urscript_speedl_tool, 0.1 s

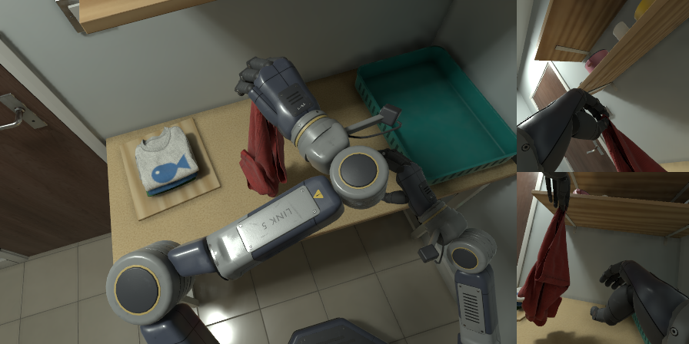R 189 644 316, -70 50 51, -4 -74 67, 50, tips 15 14 124, 21 80 126, 4 80 126, -13 80 121, -28 82 109. L -28 395 370, -45 61 64, 35 79 -51, 0, tips 16 -47 121, 21 -59 126, 4 -57 125, -12 -53 121, -27 -55 109. Base. Camera 1687, -8 88 46, 100 9 0

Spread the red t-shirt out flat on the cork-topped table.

speedl(in_tool([0.052, -0.008, 0.018, -0.20, -0.03, 0.48]), a=5) # right
rq_move(126) # right
set_thumb([0.000, 0.000, 0.000]) # right
set_index([-0.001, -0.013, 0.006]) # right
set_middle([0.000, 0.000, 0.000]) # right
set_ring([0.000, 0.000, 0.000]) # right
set_little([0.000, 0.000, 0.000]) # right
speedl(in_tool([0.000, 0.000, 0.000, 0.00, 0.00, 0.00]), a=5) # left
rq_move(254) # left
set_thumb([0.000, 0.000, 0.000]) # left
set_index([0.000, 0.000, 0.000]) # left
set_middle([0.000, 0.000, 0.000]) # left
set_ring([0.000, 0.000, 0.000]) # left
set_little([0.000, 0.000, 0.000]) # left
set_base([0.000, 0.000, 0.00])
